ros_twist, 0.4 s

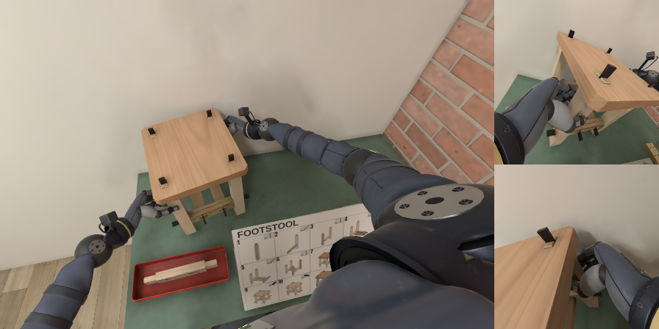R 691 -264 227, 30 76 -57, 93 -37 0, 31, tips 15 24 124, 21 69 126, 3 71 125, -13 68 121, -28 67 109. L 518 -32 227, -14 -89 -43, -99 16 0, 30, tips 14 -24 124, 19 -69 126, 4 -69 126, -13 -68 122, -28 -64 109. Base. Head -32 52. Camera 119 -41 833, 52 -32 -79, -53 -85 0

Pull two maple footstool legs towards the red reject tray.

right_twist: {linear: {x: 0.000, y: 0.000, z: 0.000}, angular: {x: 0.00, y: 0.00, z: 0.00}}
right_gripper: {position: 0.016}
right_thumb: {thumb_x: 0.000, thumb_y: 0.000, thumb_z: 0.000}
right_index: {index_x: 0.000, index_y: 0.000, index_z: 0.000}
right_middle: {middle_x: 0.000, middle_y: 0.000, middle_z: 0.000}
right_ring: {ring_x: 0.000, ring_y: 0.000, ring_z: 0.000}
right_little: {little_x: 0.000, little_y: 0.000, little_z: 0.000}
left_twist: {linear: {x: 0.000, y: 0.000, z: 0.000}, angular: {x: 0.00, y: 0.00, z: 0.00}}
left_gripper: {position: 0.015}
left_thumb: {thumb_x: 0.000, thumb_y: 0.000, thumb_z: 0.000}
left_index: {index_x: 0.000, index_y: 0.000, index_z: 0.000}
left_middle: {middle_x: 0.000, middle_y: 0.000, middle_z: 0.000}
left_ring: {ring_x: 0.000, ring_y: 0.000, ring_z: 0.000}
left_little: {little_x: 0.000, little_y: 0.000, little_z: 0.000}
cmd_vel: {linear: {x: 0.000, y: 0.000}, angular: {z: 0.049}}
head: {pan: 0.00, tilt: 0.00}
